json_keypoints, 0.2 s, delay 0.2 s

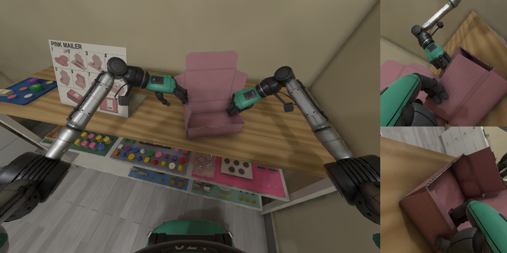R 577 -208 41, 36 9 -93, -28 96 -1, 2, tips 18 44 122, 22 63 124, 6 60 125, -10 44 56, -22 42 51. L 554 60 121, 30 -29 -91, 3 96 -29, 50, tips 15 -14 124, 23 -79 126, 6 -79 125, -10 -41 66, -22 -39 60. Base. Head 0 41. Camera 138 0 441, 66 0 -75, 0 -100 0
{"right": {"points": [534.7, -218.9, 152.3, 580.4, -218.5, 40.8, 574.2, -196.9, 40.6], "thumb": [18.0, 44.0, 122.2], "index": [21.6, 62.7, 124.0], "middle": [6.4, 60.2, 125.0], "ring": [-10.1, 43.5, 55.5], "little": [-21.8, 42.0, 50.8]}, "left": {"points": [517.6, 94.6, 229.9, 555.1, 93.8, 110.7, 552.7, 26.9, 130.9], "thumb": [15.1, -14.4, 124.4], "index": [23.5, -79.4, 125.7], "middle": [6.0, -79.3, 125.4], "ring": [-9.6, -40.5, 66.1], "little": [-21.6, -39.1, 59.7]}, "base": [0.0, 0.0, 0.000], "head": [0.001, 0.719]}

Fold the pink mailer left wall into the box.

{"right": {"points": [535.2, -218.2, 148.3, 580.0, -217.0, 36.5, 574.5, -197.8, 36.3], "thumb": [24.2, 73.9, 104.3], "index": [20.9, 50.0, 119.2], "middle": [5.4, 41.3, 115.0], "ring": [-10.2, 43.6, 55.2], "little": [-21.3, 42.0, 51.1]}, "left": {"points": [518.5, 56.6, 223.4, 560.7, 61.3, 104.8, 557.4, -12.8, 125.6], "thumb": [15.1, -12.0, 124.4], "index": [23.5, -83.1, 125.7], "middle": [6.7, -86.0, 125.2], "little": [-21.4, -38.9, 60.2]}, "base": [0.1, 0.0, 0.000], "head": [-0.002, 0.719]}
